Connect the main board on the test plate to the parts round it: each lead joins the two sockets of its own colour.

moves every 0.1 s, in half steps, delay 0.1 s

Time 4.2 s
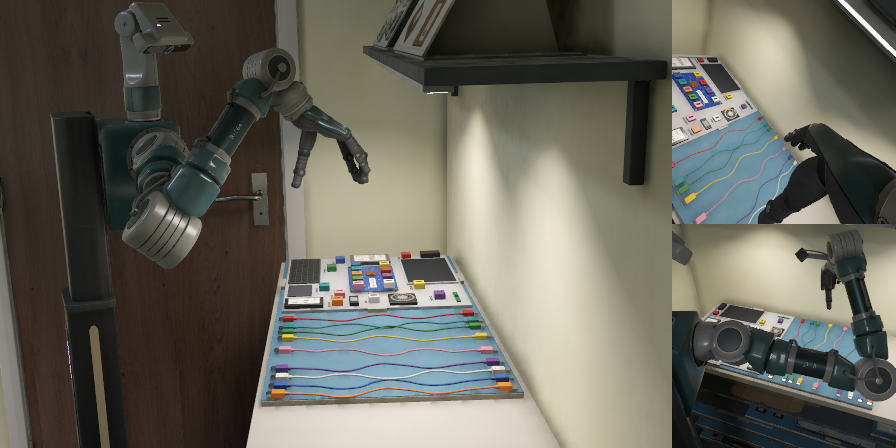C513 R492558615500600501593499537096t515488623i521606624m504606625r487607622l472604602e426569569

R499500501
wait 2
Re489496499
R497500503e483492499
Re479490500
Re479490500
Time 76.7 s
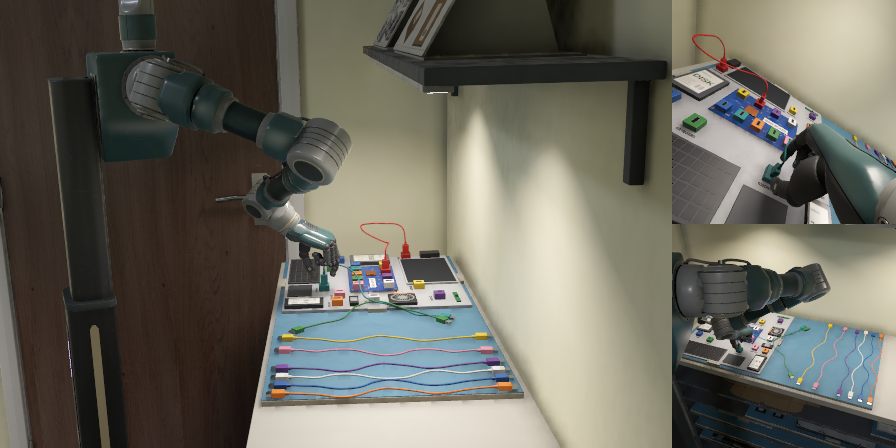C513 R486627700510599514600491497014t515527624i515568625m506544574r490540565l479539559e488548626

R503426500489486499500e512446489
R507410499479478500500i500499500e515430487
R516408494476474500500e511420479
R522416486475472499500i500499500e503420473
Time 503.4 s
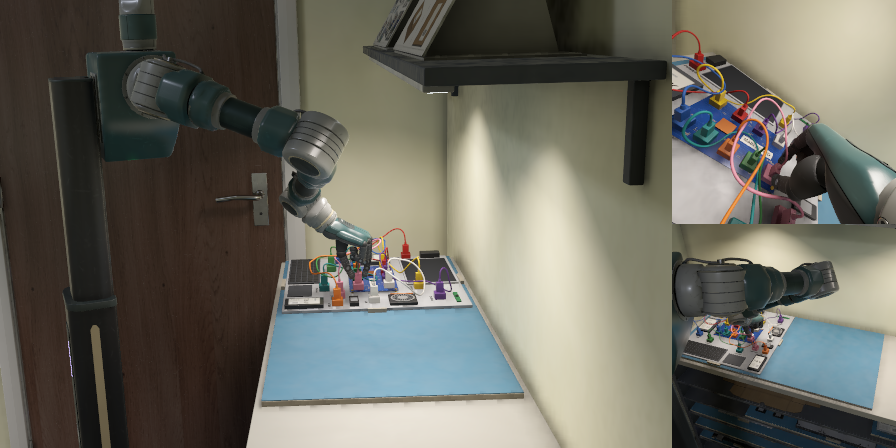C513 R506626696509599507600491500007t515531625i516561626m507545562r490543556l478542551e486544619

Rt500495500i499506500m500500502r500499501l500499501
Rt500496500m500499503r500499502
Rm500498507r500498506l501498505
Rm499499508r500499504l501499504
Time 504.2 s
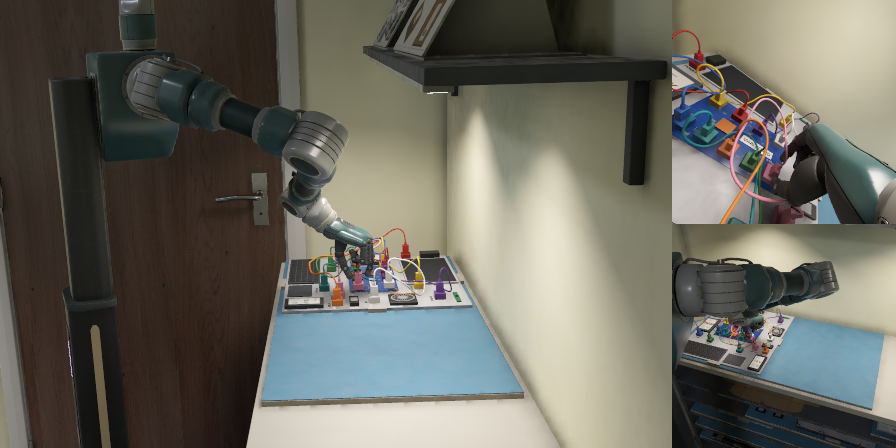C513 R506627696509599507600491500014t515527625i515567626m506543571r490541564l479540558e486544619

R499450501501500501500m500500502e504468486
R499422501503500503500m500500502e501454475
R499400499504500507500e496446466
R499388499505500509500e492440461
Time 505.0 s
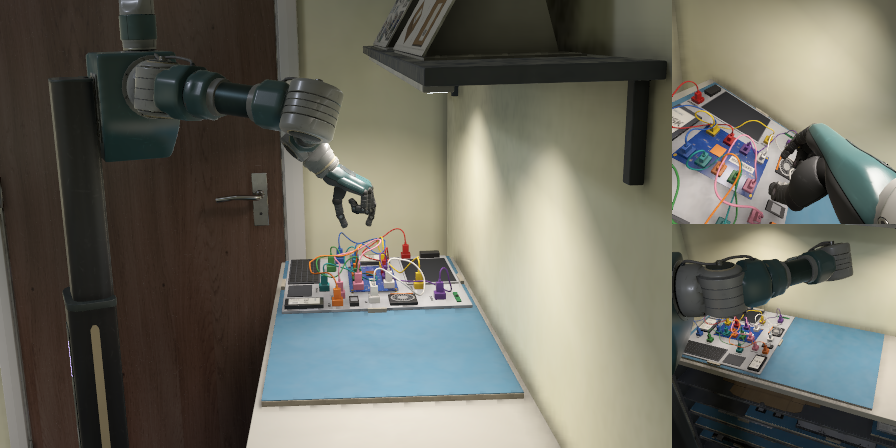C513 R506594695503599512600497501023t515520625i515573626m506543574r490540566l478539560e485527609

R471486462501500504500
R474512465
R483518478
R490512492
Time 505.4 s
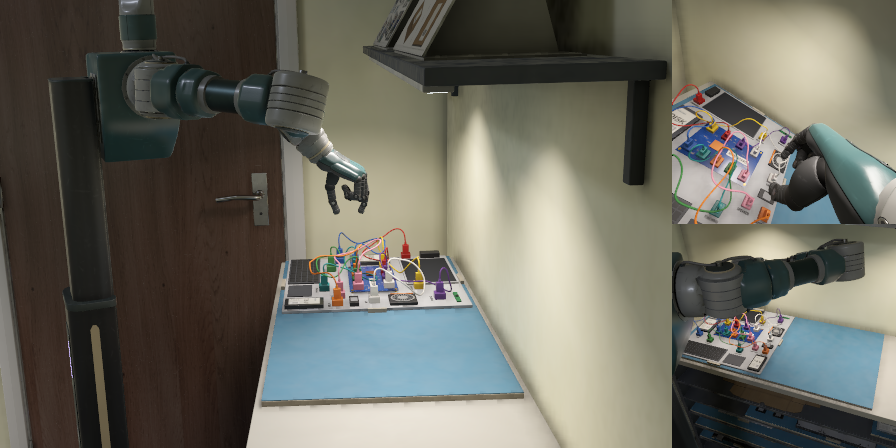C513 R501589688500599514600500501023t515520625i515573626m506543574r490540566l478539560e479524600

hold
hold
hold
hold
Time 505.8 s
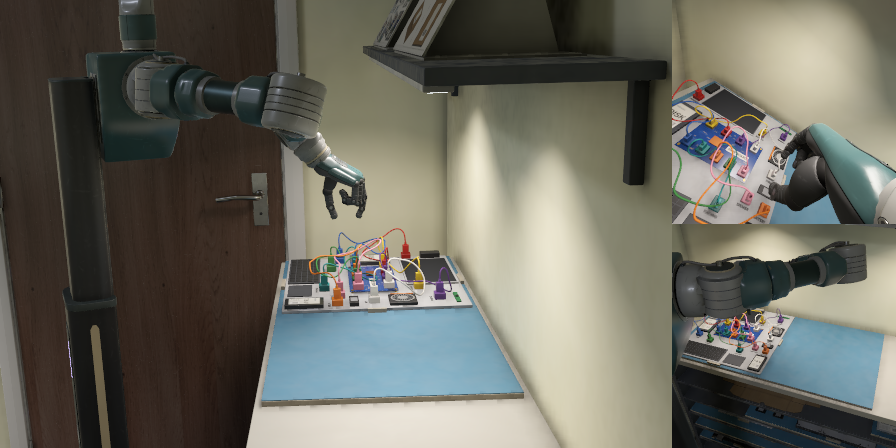C513 R500590687500599514600500501023t515520625i515573626m506543574r490540566l478539560e478525599

hold
hold
hold
hold
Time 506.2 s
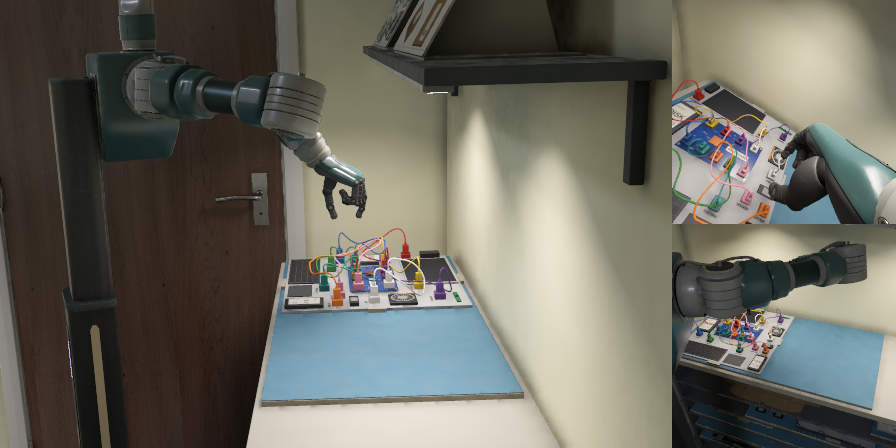C513 R500590687500599514600500501023t515520625i515573626m506543574r490540566l478539560e478525599

hold
hold
hold
hold
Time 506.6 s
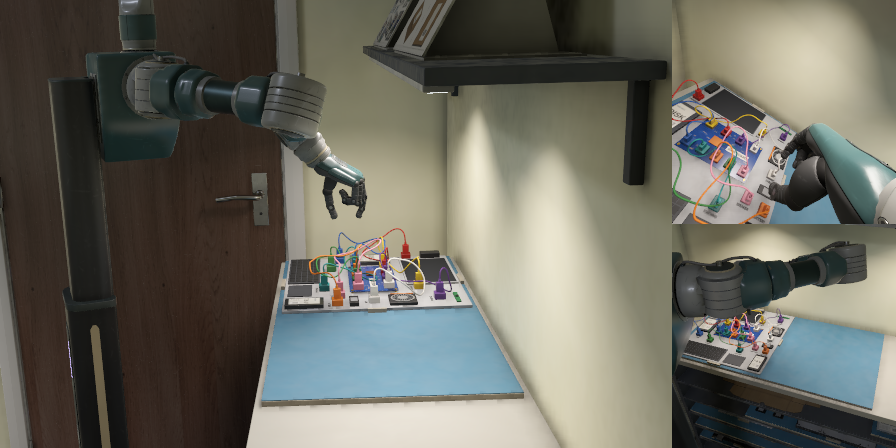C513 R500590687500599514600500501023t515520625i515573626m506543574r490540566l478539560e478525599

done
